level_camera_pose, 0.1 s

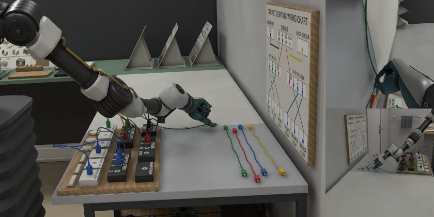R 152 516 1707, 74 67 -1, 2 0 100, 1, tips 15 35 124, 16 58 125, 6 44 69, -10 40 61, -21 40 55. Base. Camera 1363, -1 25 97, 100 6 0
R538629677574567499502500600001t500500500i500500500m500500500r500500500l500500500 B500500500

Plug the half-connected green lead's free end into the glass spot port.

R535617676572569501503495600000t501505498i501493498m500500498r500500499l500500499
